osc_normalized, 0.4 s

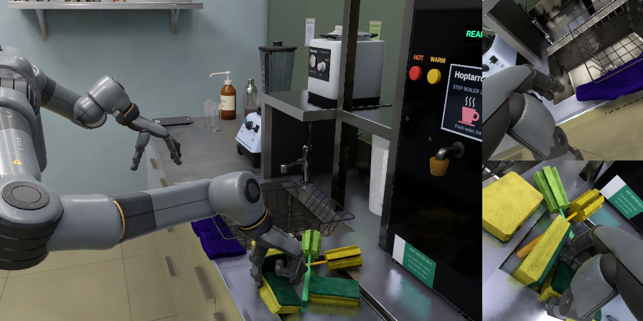R 490 -432 16, -13 0 -99, 98 -17 -12, 44, tips 17 18 123, 26 78 124, 6 78 124, -13 40 61. L 400 20 144, 0 0 -100, -100 0 0, 96, tips 17 13 122, 29 -106 123, 6 -107 125, -18 -107 121. Camera 89 -1052 519, 44 84 -32, 88 -47 0

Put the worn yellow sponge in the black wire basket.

[0.001, -0.001, 0.086, 0.000, 0.000, 0.000, 0.44, 0.000, 0.006, 0.004, -0.001, -0.007, 0.002, 0.000, -0.007, 0.002, 0.000, 0.006, -0.007, 0.000, 0.000, 0.000, 0.000, 0.000, 0.000, -1.00, 0.000, 0.000, 0.000, 0.000, 0.000, 0.000, 0.000, 0.000, 0.000, 0.000, 0.000, 0.000]
